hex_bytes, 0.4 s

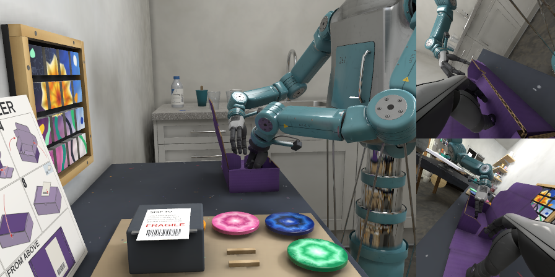R 112 272 1196, 11 95 -29, -33 -24 -91, 79, tips 16 0 124, 21 94 125, 4 94 125. L 119 306 991, -29 96 2, -1 1 -100, 16, tips 13 -28 123, 14 -75 125, 6 -43 72. Base. Camera 322, 0 18 98, 100 2 0

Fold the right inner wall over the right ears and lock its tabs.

7D577D7BD9326D74C92B6800800800800800800800800800800800800800800800C19800800800800800800800800800800800800
